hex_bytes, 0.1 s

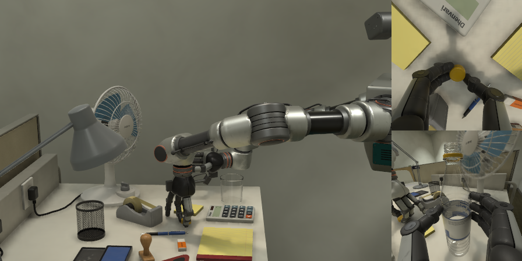R -45 557 1874, -89 0 -46, -46 -1 89, 50, tips 0 -35 144, 23 33 146, 0 33 146, -23 32 146. L -44 652 1617, 0 100 0, 39 0 -92, 20, tips 0 20 144, 23 -14 146, 0 -18 146, -23 -78 145. Base. Camera 670, 0 22 97, 100 1 0

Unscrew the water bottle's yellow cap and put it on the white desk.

800800800800800800B7E800800800800800800800811809800811807800800800800800800F4780081480A8007F580C8007F47FF800800800800800800
